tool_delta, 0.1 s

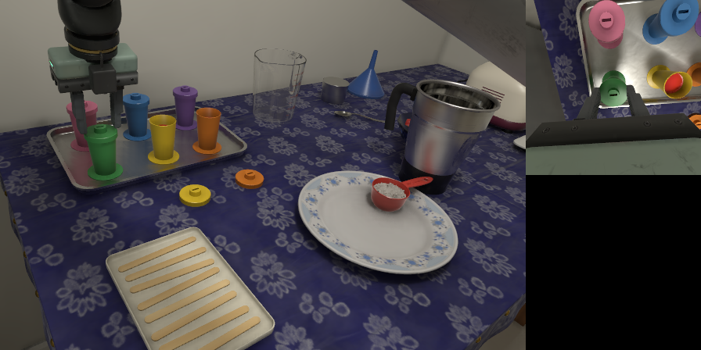R -230 302 576, -9 99 13, 81 0 59, 42. Base. Camera 400, 6 54 84, 99 -12 0

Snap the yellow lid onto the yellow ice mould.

R496505482500500500500
